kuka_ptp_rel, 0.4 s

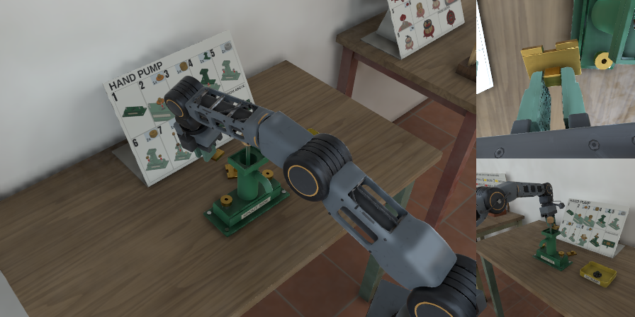R joints 13 60 37 -13 84 87, 657 -184 179, -8 -22 -97, -99 15 4, 15. Torso joints 484. Camera 161 577 1009, 34 -64 -69, -88 -47 0

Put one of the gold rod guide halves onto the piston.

PTP_REL {A1 -0.20, A2 -16.05, A3 24.32, A4 -1.25, A5 -3.60, A6 12.34}
GRIP(0.3)
